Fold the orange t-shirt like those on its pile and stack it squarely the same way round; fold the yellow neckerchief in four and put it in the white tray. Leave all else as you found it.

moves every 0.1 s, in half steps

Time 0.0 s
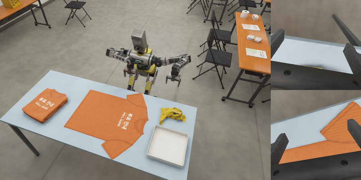C547 R493817593500600500592500462110e441775641 L597824576500600500592500462110e636787633

hold
R483484506498502501500
R455460518495504503500
R437442527491506505500
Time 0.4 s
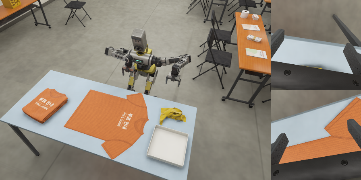C547 R487812595499600497592500460110e438773644 L597824576500600500592500462110e636787633

R431438528491508505500
R432438527493508504500
R432438527493506504500e468474552
R432438527491506505500e478464560
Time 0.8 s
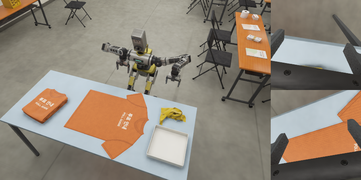C547 R472798601495600491589500455110e429768654 L597824576500600500592500462110e636787633

R432438527491508505500e485458568
R432438527491508505500e489466563
R432438527494508506500e491470559
R432440527494506506500e495474554
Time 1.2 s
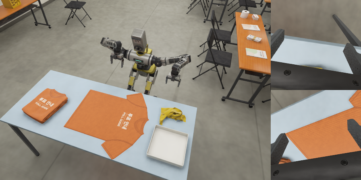C547 R457785606491599486587501450110e426761668 L597824576500600500592500462110e636787633

R432438527491506505500
R432438527491508505500
R431438525491508505500
R431440525491508505500
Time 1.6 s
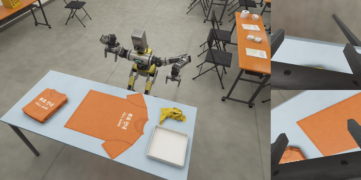C547 R442772612487597480584500446110e424758677 L597824576500600500592500462110e636787633

R432440527492506507500e507484535
R432438527492506507500e520474541
R433436529491508505500e527470540
R432438527491508505500e530472531
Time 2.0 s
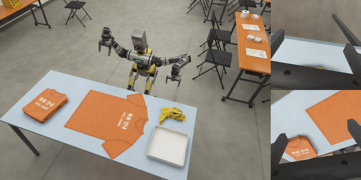C547 R428759618483595475581500442110e427754684 L597824576500600500593500462110e636787633

R432440527491508505500e534474521
R451454520494506506500e528482511
R477478509e514490503
Re504498500
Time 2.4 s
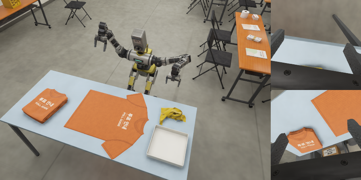C547 R419751621479594473579500439110e432750687 L597824576500600500592500462110e636787633

R499502498500500500500
hold
R500496500 L500496500
R500486500e501484502 L500486500e500486500
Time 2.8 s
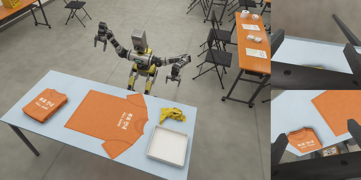C547 R419750621479594473579500439110e432750687 L596823576500600500592500462110e636787633

R502472499e499468503 L500470500e500470500
R502458499e500458500 L500458500e500458500
R500448500e505456492 L500450500e498452501
R500446500e509454492 L500446500e498450501
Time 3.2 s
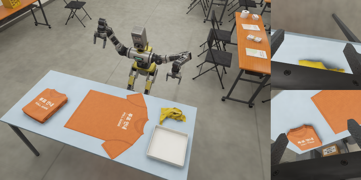C547 R419740621479594472579500439110e433742686 L597813576500600500593500462110e635779634

R500454500e505456497 L500452500e498454501
R500460500e500458500 L500458500e500458500
R500460500e498460501 L500460500e500460500
R500460500e498460501 L500460500e500460500
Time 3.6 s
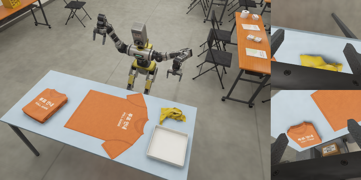C547 R419731621479594473579500439110e434733686 L597804576500600500593500462110e635769634

R500462500e498460501 L500462500e500462500
R500460500e498460501 L500462500e500462500
R500458500e498458501 L500460500e500460500
R500458500e498458501 L500458500e500458500
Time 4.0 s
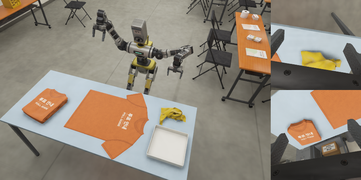C547 R419722621479594473579500439110e434724686 L597795576500600500592500462110e635760633

R500466500e494460506 L500464500e503462501
R500478500e490466511 L500478500e503472501
R500490500 L500492500
hold
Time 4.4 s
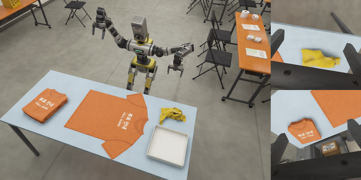C547 R419719621479594473579500439110e432717688 L597792576500600500592500462110e636754633

hold
hold
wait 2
L502500499
L505506497500502504500
